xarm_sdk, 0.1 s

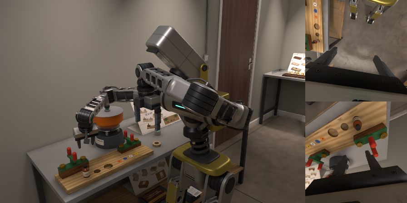R 382 -406 196, -12 -44 -89, 97 -22 -2, 55. L 278 -37 391, 0 0 -100, 0 100 0, 110. Base. Camera 846 655 773, -62 -72 -31, -75 66 -3
right.set_servo_cartesian([381.9, -406.0, 196.0, -178.6, 27.3, 77.7])
right.set_gripper_position(427)
left.set_servo_cartesian([277.8, -37.3, 390.8, -179.8, -0.1, -179.9])
left.set_gripper_position(850)
base.move(0.0, 0.0, 0.0)

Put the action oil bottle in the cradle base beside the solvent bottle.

right.set_servo_cartesian([380.9, -406.2, 196.4, -178.7, 27.3, 77.6])
left.set_servo_cartesian([276.3, -37.4, 391.3, -179.8, 0.0, -179.9])
base.move(-16.6, 0.0, 0.0)
